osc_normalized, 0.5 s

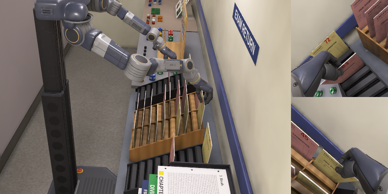R 667 -88 1051, 1 0 -100, 99 14 1, 0, tips 15 40 124, 21 53 126, 4 53 124, -13 49 121, -28 50 110. L 504 386 984, 0 0 -100, -99 11 0, 0, tips 15 -40 124, 20 -54 126, 4 -53 125, -13 -49 122, -28 -50 109. Base. Camera 422 -1627 2014, -3 85 -53, 100 5 3

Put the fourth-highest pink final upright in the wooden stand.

[0.000, 0.000, 0.000, 0.000, 0.000, 0.000, 0.95, -0.002, -0.074, 0.021, 0.004, 0.058, 0.017, 0.000, 0.020, 0.001, -0.001, 0.026, 0.009, 0.000, 0.019, 0.000, 0.014, 0.003, 0.094, -0.002, 0.001, -0.029, 1.00, 0.000, 0.000, 0.000, 0.000, 0.000, 0.000, 0.000, 0.000, 0.000, 0.000, 0.000, 0.000, 0.000, 0.000, 0.000, 0.000, 0.000, 0.000]
